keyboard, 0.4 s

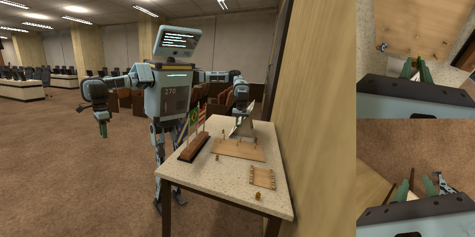R -356 329 754, 0 100 0, -59 0 81, 38. L 452 414 1155, 0 100 -1, -94 0 35, 21. Base. Camera 568, 1 31 95, 100 -2 0

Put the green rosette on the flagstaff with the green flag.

L> a50 r95 s9 e1 x3
